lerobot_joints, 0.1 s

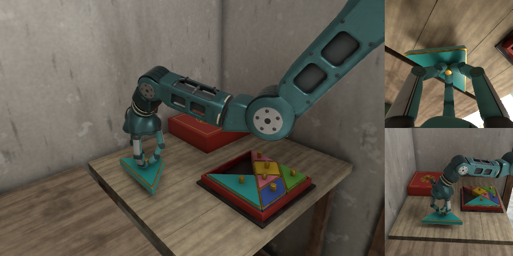R joints -48 28 76 -12 -65 -162, 445 374 83, 0 1 -100, -85 -52 -1, 9, tips 0 -13 152, 10 6 152, -11 6 152. Torso joints 715. Base. Camera -234 417 489, 88 -23 -42, -27 -96 -3
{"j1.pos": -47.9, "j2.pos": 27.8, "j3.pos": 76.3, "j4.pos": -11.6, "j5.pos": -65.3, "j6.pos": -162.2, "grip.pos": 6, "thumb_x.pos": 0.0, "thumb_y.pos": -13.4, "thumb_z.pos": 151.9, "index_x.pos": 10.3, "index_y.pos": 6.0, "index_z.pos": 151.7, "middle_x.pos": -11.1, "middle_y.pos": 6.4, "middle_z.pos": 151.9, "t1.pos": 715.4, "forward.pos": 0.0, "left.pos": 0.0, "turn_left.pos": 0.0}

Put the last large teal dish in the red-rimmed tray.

{"j1.pos": -47.4, "j2.pos": 25.2, "j3.pos": 84.7, "j4.pos": -16.2, "j5.pos": -72.8, "j6.pos": -155.8, "grip.pos": 0, "thumb_x.pos": 0.0, "thumb_y.pos": 2.6, "thumb_z.pos": 142.8, "index_x.pos": -8.1, "index_y.pos": -5.0, "index_z.pos": 139.3, "middle_x.pos": 8.8, "middle_y.pos": -5.5, "middle_z.pos": 137.9, "t1.pos": 715.4, "forward.pos": 0.0, "left.pos": 0.0, "turn_left.pos": 0.0}
